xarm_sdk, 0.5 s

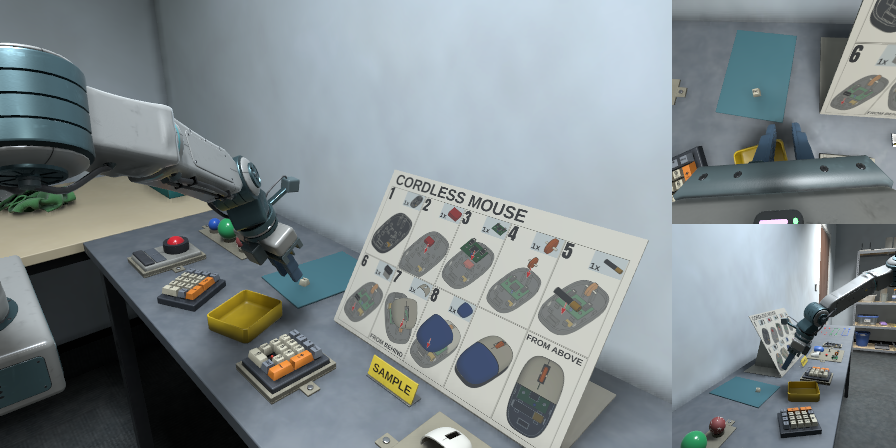R 550 -125 94, 48 9 -87, 18 -98 0, 22. Camera 137 -791 505, 57 73 -38, 79 -62 -1
arm.set_servo_cartesian([550.0, -125.4, 94.2, -179.8, -29.3, 10.4])
arm.set_gripper_position(171)

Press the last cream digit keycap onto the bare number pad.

arm.set_servo_cartesian([630.5, -52.7, 60.7, -179.9, -28.3, 16.7])
